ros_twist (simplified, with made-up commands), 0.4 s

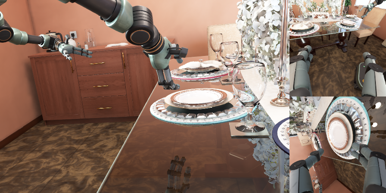R 468 -491 920, 70 30 -65, -60 -26 -76, 72, tips 0 -45 145, 12 44 147, -12 44 146. L 504 350 930, 31 -87 -37, -94 -35 2, 126, tips 0 75 145, 12 -74 147, -12 -74 147. Camera -81 -1136 1086, 53 81 -26, 81 -57 -11

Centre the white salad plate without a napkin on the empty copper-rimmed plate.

right_twist: {linear: {x: -0.003, y: -0.002, z: 0.006}, angular: {x: -0.01, y: -0.02, z: 0.00}}
right_gripper: {position: 0.072}
right_thumb: {thumb_x: 0.000, thumb_y: 0.000, thumb_z: 0.000}
right_index: {index_x: 0.000, index_y: 0.000, index_z: 0.000}
right_middle: {middle_x: 0.000, middle_y: 0.000, middle_z: 0.000}
left_twist: {linear: {x: 0.001, y: 0.000, z: 0.000}, angular: {x: 0.00, y: 0.00, z: 0.00}}
left_gripper: {position: 0.126}
left_thumb: {thumb_x: 0.000, thumb_y: 0.000, thumb_z: 0.000}
left_index: {index_x: 0.000, index_y: 0.000, index_z: 0.000}
left_middle: {middle_x: 0.000, middle_y: 0.000, middle_z: 0.000}
